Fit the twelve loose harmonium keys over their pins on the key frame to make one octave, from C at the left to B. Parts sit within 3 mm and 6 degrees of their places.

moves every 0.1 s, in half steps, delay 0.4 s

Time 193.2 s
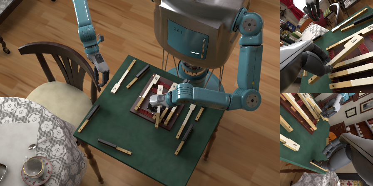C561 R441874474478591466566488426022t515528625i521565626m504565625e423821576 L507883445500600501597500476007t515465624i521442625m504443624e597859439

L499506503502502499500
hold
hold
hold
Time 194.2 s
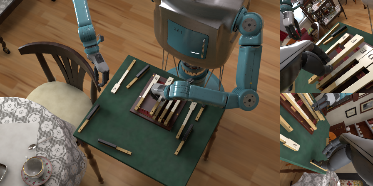C561 R441874474478591466566488426022t515528625i521565626m504565625e423821576 L509886457500600503585501448007t515465624i521442625m504443624e596860440

L500510500502500499500
L500510500
L500510500502500499500
L499510498502500499500
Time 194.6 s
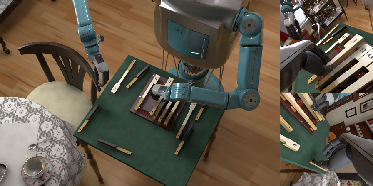C561 R441874474478591466566488426022t515528625i521565626m504565625e423821576 L509888457498600505585504448007t515465624i521442625m504443624e597861441

L500508500498500501500
L501504502493500504500
L502502503490500506500
L502502503488500507500
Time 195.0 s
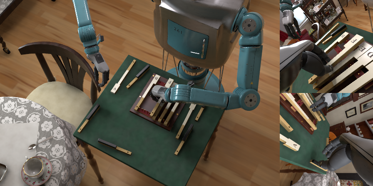C561 R441874474478591466566488426022t515528625i521565626m504565625e423821576 L509890457498600506585504448007t515465624i521442625m504443624e597862441

L502502503490500506500
hold
hold
hold
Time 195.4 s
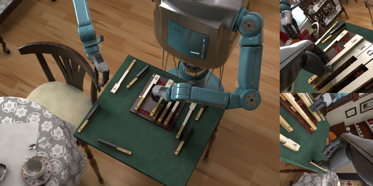C561 R441874474478591466566488426022t515528625i521565626m504565625e423821576 L509891457495600501585504448007t515465624i521442625m504443624e599863442

Lt500505500i500493500m500493500
Lt501507500i500491500m500490500
Lt501509500i500491500m500490499
Lt500504500i500496500m500497500
Lt500499500i500502500m500503500
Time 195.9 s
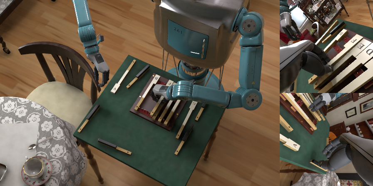C561 R441874474478591466566488426022t515528625i521565626m504565625e423821576 L510891457493600497585504447007t515465624i521442625m504443624e600863442

Lt499497500i500504500m500506501
Li500504500
Lt499498501
Lt499496501
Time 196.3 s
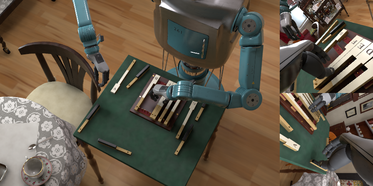C561 R441874474478591466566488426022t515528625i521565626m504565625e423821576 L509891457493600497585504447024t516472624i521433625m504433624e600863442

hold
L500502500t500497500
hold
Lt501499498
